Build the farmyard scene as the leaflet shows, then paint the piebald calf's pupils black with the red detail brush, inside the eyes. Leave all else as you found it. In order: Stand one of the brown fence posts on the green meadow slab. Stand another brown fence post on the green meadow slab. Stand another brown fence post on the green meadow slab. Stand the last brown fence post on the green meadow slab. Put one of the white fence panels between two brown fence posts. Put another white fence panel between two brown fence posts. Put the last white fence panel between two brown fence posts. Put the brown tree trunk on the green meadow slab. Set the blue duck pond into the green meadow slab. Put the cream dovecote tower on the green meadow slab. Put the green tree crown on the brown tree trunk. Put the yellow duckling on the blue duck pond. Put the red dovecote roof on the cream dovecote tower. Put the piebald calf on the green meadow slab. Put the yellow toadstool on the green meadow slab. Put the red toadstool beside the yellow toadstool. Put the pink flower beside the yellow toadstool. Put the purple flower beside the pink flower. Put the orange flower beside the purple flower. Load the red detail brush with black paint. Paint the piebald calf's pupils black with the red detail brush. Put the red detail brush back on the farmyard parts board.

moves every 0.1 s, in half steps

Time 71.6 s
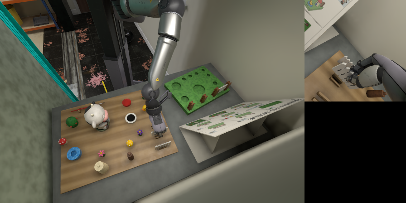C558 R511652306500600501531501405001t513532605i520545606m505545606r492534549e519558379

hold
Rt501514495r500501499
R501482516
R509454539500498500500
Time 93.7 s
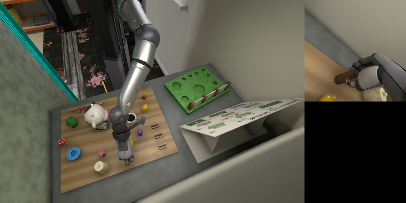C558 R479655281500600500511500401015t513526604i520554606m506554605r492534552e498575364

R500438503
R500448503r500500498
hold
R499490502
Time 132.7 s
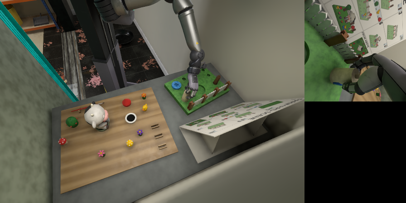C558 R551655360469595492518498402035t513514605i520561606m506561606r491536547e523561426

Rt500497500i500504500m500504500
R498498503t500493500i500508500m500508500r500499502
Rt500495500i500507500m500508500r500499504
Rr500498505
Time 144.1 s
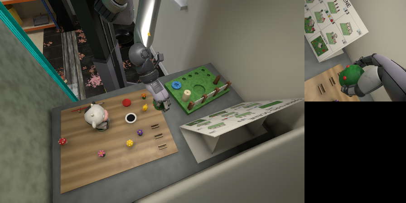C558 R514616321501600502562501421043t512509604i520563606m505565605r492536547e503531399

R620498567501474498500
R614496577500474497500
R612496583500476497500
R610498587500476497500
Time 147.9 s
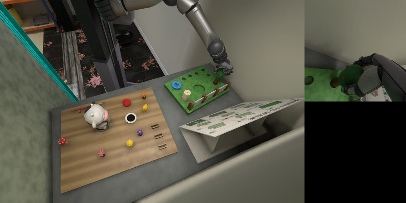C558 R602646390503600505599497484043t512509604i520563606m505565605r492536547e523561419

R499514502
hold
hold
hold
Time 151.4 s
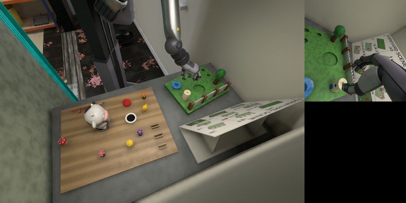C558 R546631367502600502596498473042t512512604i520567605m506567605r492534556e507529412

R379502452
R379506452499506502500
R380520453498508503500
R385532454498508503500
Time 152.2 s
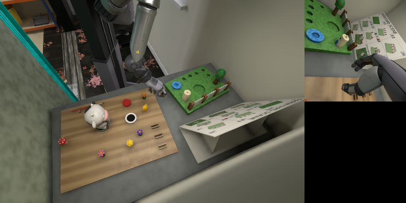C558 R506643350501600501594499465043t512512604i520567605m506567605r492534556e501535390

R404570461
R419574468499504502500
R447554481499504502500
hold
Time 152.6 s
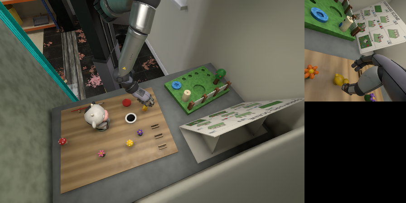C558 R493654345500600501593500463043t512512604i520567605m506567605r492534556e498546376

R493506500
hold
hold
hold
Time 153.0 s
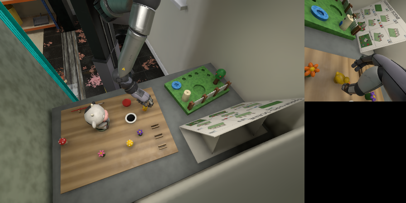C558 R493655345500600500593500462043t512512604i520567605m506567605r492534556e498547375

hold
R500498503
R504498505
hold
hold
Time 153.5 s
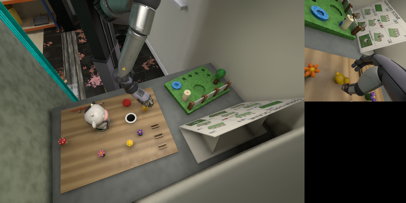C558 R493655345500600500593500462043t512512604i520567605m506567605r492534556e498547375

hold
hold
R500536500
R498566499498502499500
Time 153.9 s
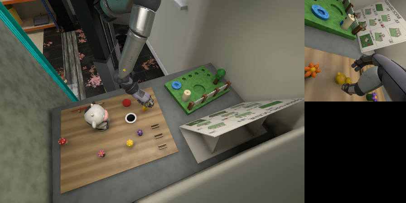C558 R493658345500600500593500462043t512512604i520567605m506567605r492534556e498548375

R500570497
R498548499
R499522502
hold
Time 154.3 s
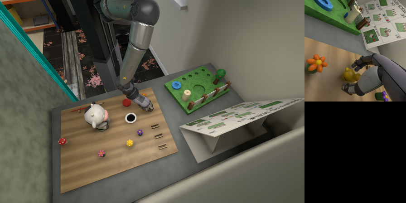C558 R493666344500600500592500461043t512512604i520567605m506567605r492534556e497557370

R500500503
Rt500504500i500496500m500496500
Rt500505500i500495500
Rt500505500i500495500m500495500
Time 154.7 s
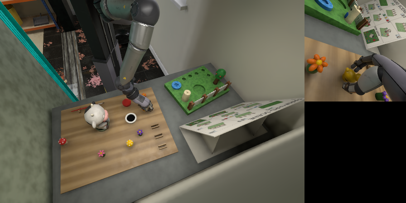C558 R493666344500600500592500461036t513515605i520563605m506564605r492534556e497557370

Rt500504500i500496500m500496500
Rt500504500i500496500m500496500
Rt500504500i500496500m500496500
Rt500504500i500496500m500496500
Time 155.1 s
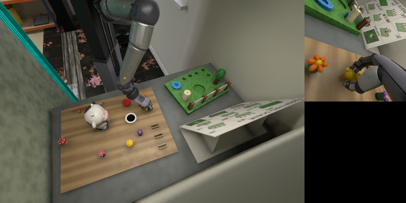C558 R493666344500600500592500461026t513520605i520558605m506559605r492534556e497557370

Rt500504500i500496500m500496500
Rt500505500i500496500m500496500
Rt500499500i500501500m500496500
Rt500504499i499499500m500499500
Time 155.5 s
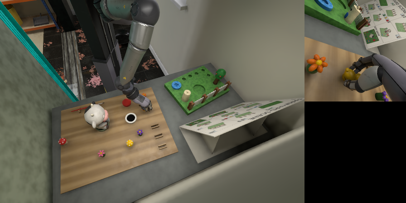C558 R493666344500600500592499461024t513520605i520557605m506555605r492534556e497557370

Rt501509498i499497499m500498499r500500498
Rt501512497i499495499m499497498
Rt501508498i500496499r500500497
Rt500508498i500495499
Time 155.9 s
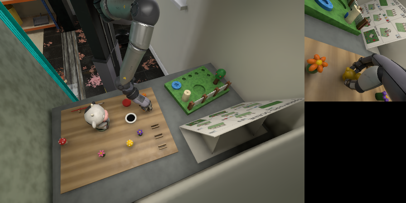C558 R493666344500600500592500461021t513523604i520557605m505556605r492534553e497557370

R499490502m500496499r500500498
R499478502i499495499r500500498
R500456503
R502440501t501509498r500500498
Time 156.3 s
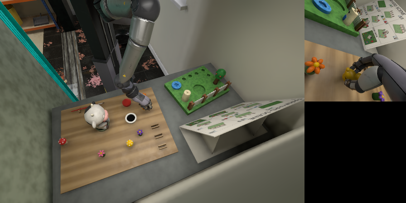C558 R493662344500600500592499462021t512523604i520557605m505556605r492534551e497554371

R500450503r500500498
Ri499494499r500500498
R499490502r500501498
Rt501510498m500495499
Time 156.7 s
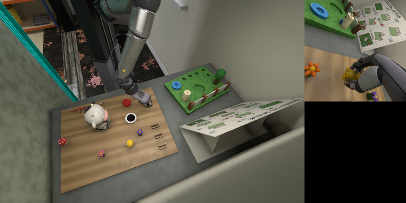C558 R493657344500600500592499461021t512523604i520557606m505556605r492534549e498549374

Rr500501499
Rm500495498r500501499
R504488505500494500500t501511497
R510468510500486500500r500501499
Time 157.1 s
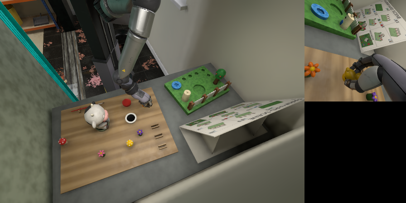C558 R493656345500600500593500463021t512523604i520557606m505555605r492536547e498549374

R518460516500474500500
R523470522500464500500
R528484526500456500500
R530492527500454500500
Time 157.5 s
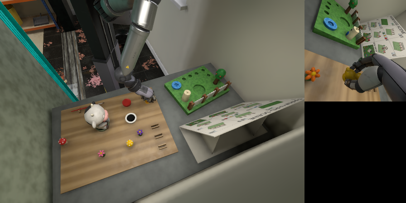C558 R498651348500600500599500484021t512523604i520557606m505555605r492536547e500545378

R530494527502454501500
R531494528502454501500
R531494528500452500500
R531496528500452500500
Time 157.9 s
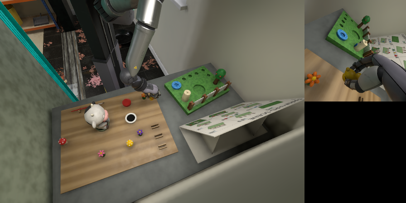C558 R503650353500600500599500513021t512523604i520557606m505555605r492536547e502546381

R530496527500454500500
R530496527500454500500
R531496528500454500500
R530496530500454500500
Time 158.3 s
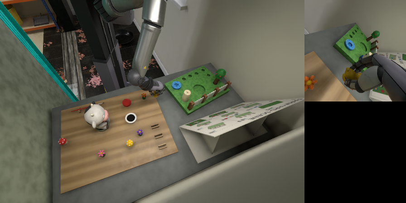C558 R509650357500600500592500540021t512523604i520557606m505555605r492536547e506547384

R531496528500454500500
R530498527500452500500
R530498527500452500500
R529498529502454501500
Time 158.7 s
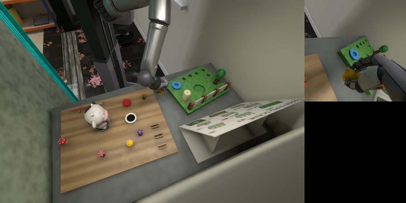C558 R514650362499600500576500565021t512523604i520557606m505555605r492536547e509548388

R530498530502454501500
R531498528500454500500
R531498528500454500500
R530498527500454500500
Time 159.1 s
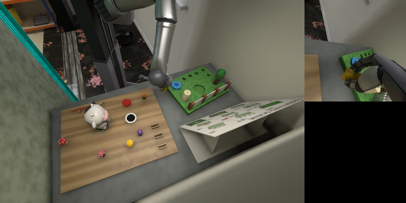C558 R519650366499600500558500581021t512523604i520557606m505555605r492536547e512550392

R530498527501452498500
R530500527500452500500
R530500527500454500500
R530498530502454501500
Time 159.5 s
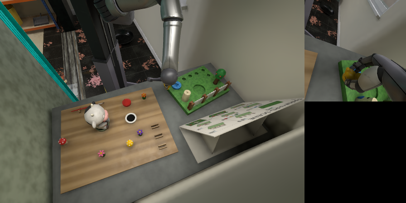C558 R525650371499600500529500596021t512523604i520557606m505555605r492536547e516552397

R530498530502454501500
R530498530500454500500
R531498528500454500500
R531498528501454498500
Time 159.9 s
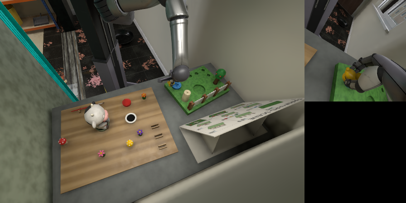C558 R531650375498600500501500600021t512523604i520557606m505555605r492536547e518555402

R530498527500452500500
R530498527500452500500
R529498529502454501500
R530498530502454501500
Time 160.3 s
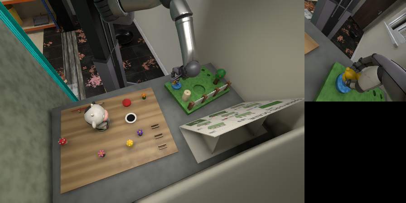C558 R535650379498600501476499597021t512523604i520557606m505555605r492536547e521558407

R530504527501456498500
R527516525501458498500
R520520520500468500500i499493498
R510514513500482500500
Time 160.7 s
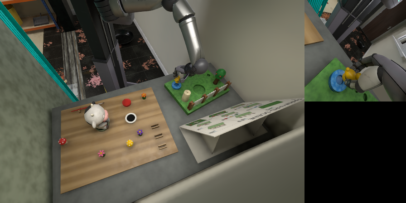C558 R540652383498600501453498588021t512523604i520557606m505555605r492536547e522562410

hold
hold
hold
hold
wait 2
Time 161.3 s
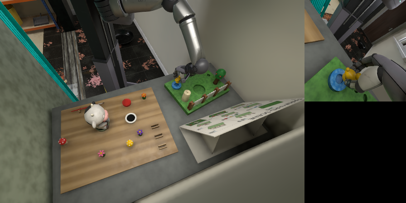C558 R541653384498600501450498587021t512523604i520556605m505555605r492536547e523563411

R497498500
hold
hold
hold
R499514502512492504500
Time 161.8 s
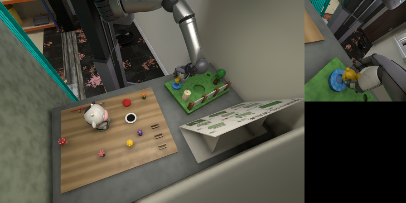C558 R541653384498600501450498587021t512523604i520556605m505555605r492536547e523563410

R498530499522484507500
R497534498521486505500
R498530499
R499522502504498501500
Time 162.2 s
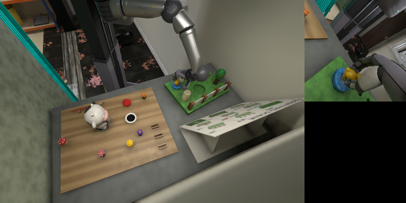C558 R540659383495599512444487582021t512523604i520556605m505555605r492536547e522571405

R499518504
R498514503
R499512502
hold
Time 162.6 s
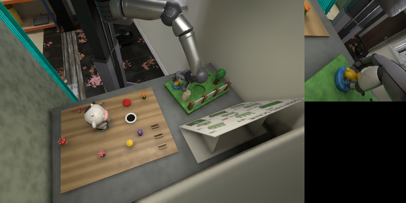C558 R540662384494599512444487582021t512523604i520556605m505555605r492536547e522574404

R499502502
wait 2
Rt500505499i500497499m500497499
Rt500501500i500499500m500499500
Rt500498500i500502500m500502500
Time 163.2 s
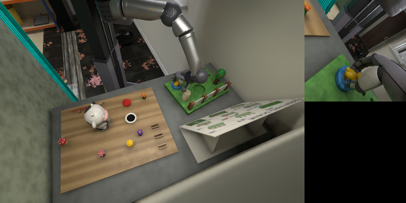C558 R540662384494599512444487582021t512522604i520556605m505555605r492536547e522575404

Rt500497500i500503500m500503500
Rt500497500i500504500m500504500
Rt500493500i500507500m500508500r500499502
Ri500506500m500507500r500498505
